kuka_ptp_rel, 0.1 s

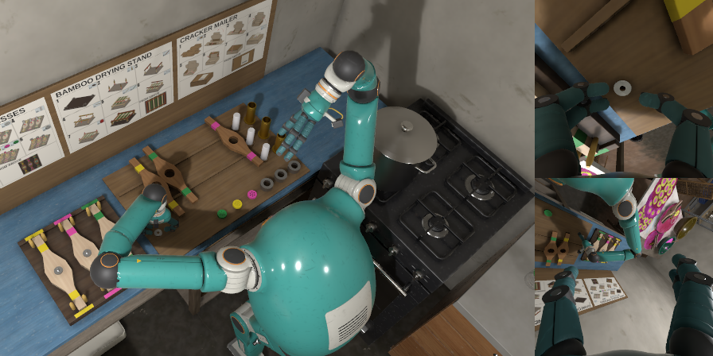R joints 169 53 -50 79 -37 93 154, 182 37 636, 0 67 -75, -64 58 51, 126, tips 0 -75 146, 12 74 147, -12 74 147. L joints 99 88 -81 125 -89 75 -64, 417 279 30, -1 0 -100, -55 -84 0, 37, tips 0 28 129, 12 -26 131, -12 -26 131. Torso joints 397. Base. Camera -300 628 1600, 36 -42 -83, -61 -78 13

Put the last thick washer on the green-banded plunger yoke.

L: PTP_REL {A1 -0.69, A2 -0.39, A3 -0.28, A4 -0.18, A5 -0.82, A6 -0.60, A7 0.19}
L: GRIP(37.0)
